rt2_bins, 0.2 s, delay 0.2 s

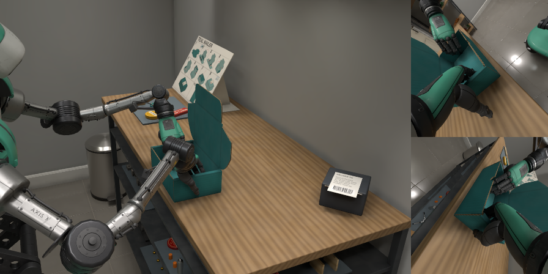R 613 -101 807, 44 -10 -89, 9 99 -6, 9, tips 17 36 122, 21 59 123, 5 60 123, -12 60 121, -28 62 109. L 614 130 801, 11 6 -99, 11 99 7, 93, tips 15 7 124, 21 -101 126, 4 -101 125, -12 -102 122, -28 -101 104. Base. Camera 216 -1054 1452, 37 83 -42, 91 -40 1

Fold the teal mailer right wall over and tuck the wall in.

0 128 128 127 140 127 128 255 128 131 126 128 125 127 128 125 128 128 127 128 128 127 128 128 128 128 128 128 128 0 128 128 128 128 128 128 128 127 128 128 128 128 128 128 128 128 128 128
